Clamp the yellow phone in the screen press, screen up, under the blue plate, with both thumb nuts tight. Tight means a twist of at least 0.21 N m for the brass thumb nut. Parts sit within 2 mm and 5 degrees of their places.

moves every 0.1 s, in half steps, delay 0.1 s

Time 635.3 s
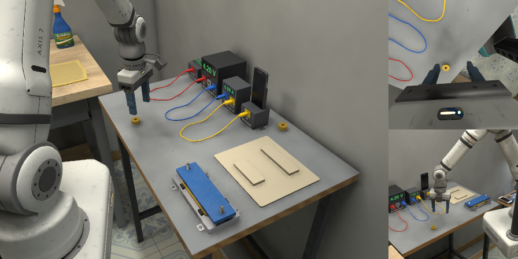C536 R455625464500600499467499406066e440502401

R477534536502490502500
R493534513
R500524502
R500512500
R500504500
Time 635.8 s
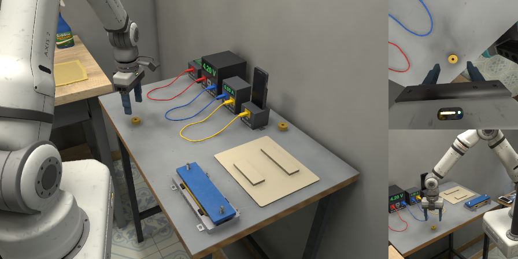C536 R450633471500600500473500404066e440506408

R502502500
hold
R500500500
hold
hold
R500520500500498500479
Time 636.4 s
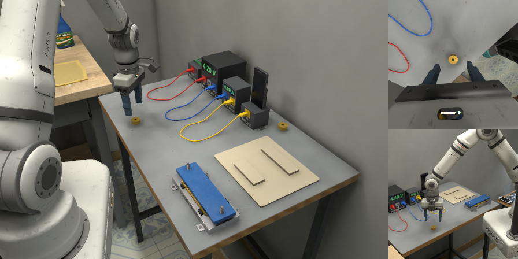C536 R450633471500600500472500404066e440506408

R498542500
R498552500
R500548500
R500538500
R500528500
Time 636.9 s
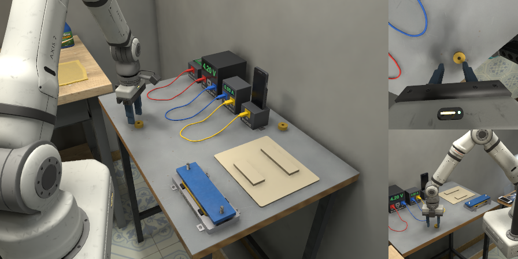C536 R450645471500600500473500404045e441512414

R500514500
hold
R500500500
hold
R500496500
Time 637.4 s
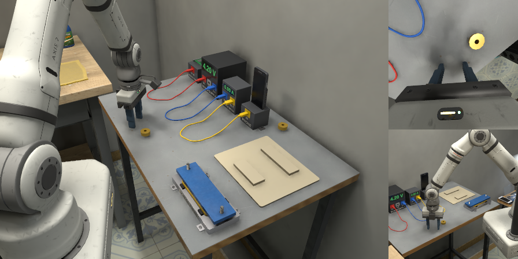C536 R450647471500600500473500404045e441513415

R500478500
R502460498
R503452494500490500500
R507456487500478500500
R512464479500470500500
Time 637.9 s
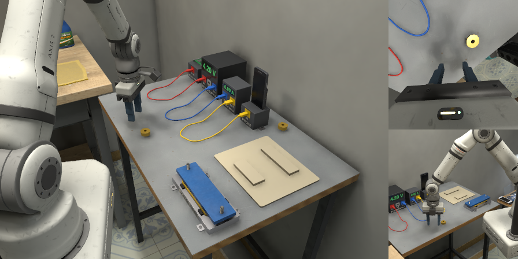C536 R451639470500600500478500402045e440509411

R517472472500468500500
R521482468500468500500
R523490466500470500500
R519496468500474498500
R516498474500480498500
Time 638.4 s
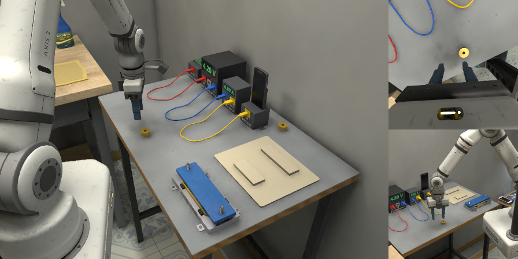C536 R456633462500600500506500400045e442504404

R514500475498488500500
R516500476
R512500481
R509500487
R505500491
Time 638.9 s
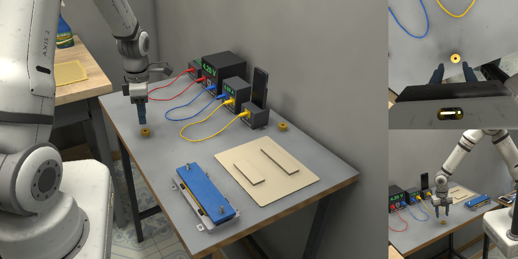C536 R459633456500600500514500401045e444502400

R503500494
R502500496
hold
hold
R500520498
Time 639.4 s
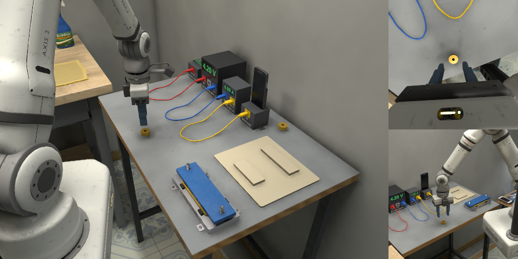C536 R460633455500600500514500401045e444501399

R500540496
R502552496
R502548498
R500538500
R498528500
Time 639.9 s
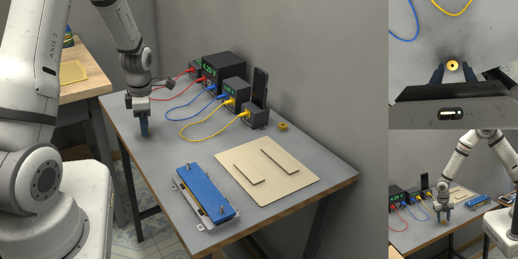C536 R460645454500600499514500401045e446507407

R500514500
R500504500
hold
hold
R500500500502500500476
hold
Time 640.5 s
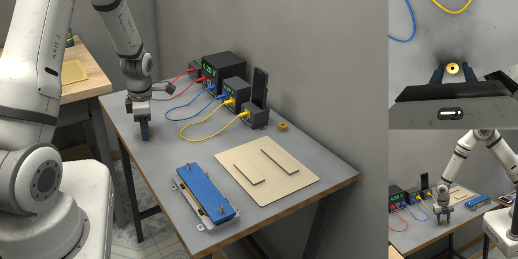C536 R460647455500600500514500401045e447508408

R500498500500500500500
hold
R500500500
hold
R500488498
